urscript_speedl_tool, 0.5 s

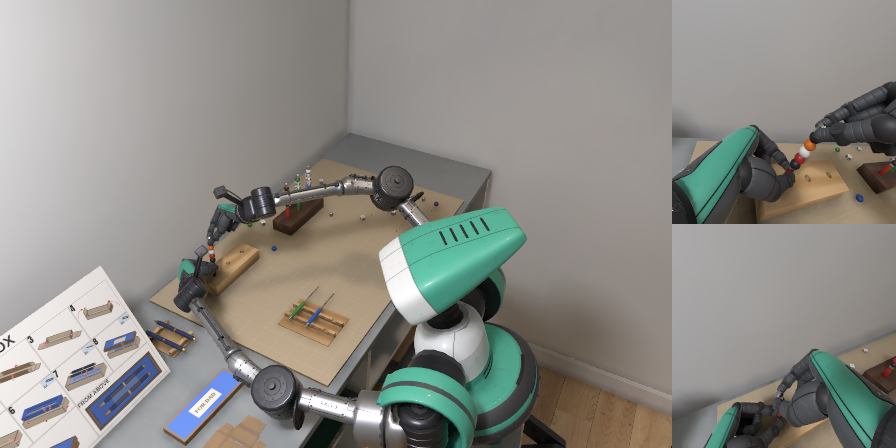R -321 923 1218, -56 81 -19, -32 0 95, 1, tips 15 35 124, 16 57 125, 7 44 64, -10 41 57, -21 40 52. L -329 1014 1207, 45 50 74, 86 0 -52, 0, tips 16 -37 124, 16 -55 126, 6 -45 62, -10 -43 56, -22 -42 51. Base. Camera 1092, 0 58 81, 100 -1 0

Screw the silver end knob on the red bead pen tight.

speedl(in_tool([0.000, -0.003, -0.001, -0.48, 0.00, 0.68]), a=5) # right
rq_move(255) # right
set_thumb([0.000, 0.000, 0.000]) # right
set_index([0.000, 0.000, 0.000]) # right
set_middle([0.000, 0.001, -0.002]) # right
set_ring([0.000, 0.002, -0.001]) # right
set_little([-0.001, 0.002, -0.002]) # right
speedl(in_tool([0.000, 0.000, 0.000, 0.00, 0.00, 0.00]), a=5) # left
rq_move(255) # left
set_thumb([0.000, 0.000, 0.000]) # left
set_index([0.000, 0.000, 0.000]) # left
set_middle([0.000, 0.000, 0.000]) # left
set_ring([0.000, 0.000, 0.000]) # left
set_little([0.000, 0.000, 0.000]) # left
set_base([0.000, 0.000, 0.000])
